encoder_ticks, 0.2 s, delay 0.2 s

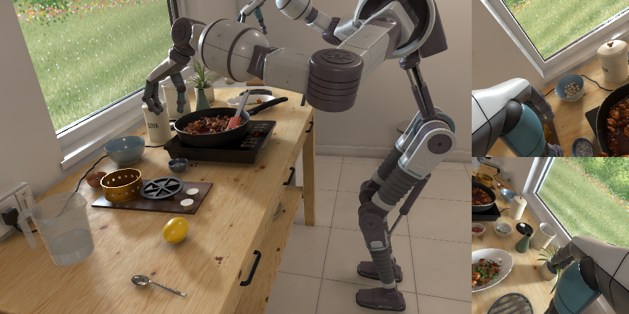R joints 74 57 -21 106 80 -92 -2, 681 -366 1215, 0 0 -100, 82 58 0, 119, tips 21 -14 152, 30 130 154, 6 130 155. L joints 77 75 -45 104 66 -71 31, 714 508 1117, 0 0 -100, -100 -9 0, 50, tips 21 -23 153, 30 -93 155, 6 -94 154. Torso joints 495. Base. Camera 122 1514 1461, 32 -84 -43, -95 -31 -10
2885,2702,1809,3257,2955,1001,2026,119,21,-14,152,30,130,154,6,130,155,2919,2900,1540,3229,2797,1236,2400,50,21,-23,153,30,-93,155,6,-94,154,495,0,0,2048

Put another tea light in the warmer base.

2886,2702,1808,3257,2954,1000,2026,119,21,-14,152,30,130,154,6,130,155,2833,3019,1537,3236,2830,1344,2416,50,21,-23,153,30,-94,155,6,-94,154,495,0,0,2048
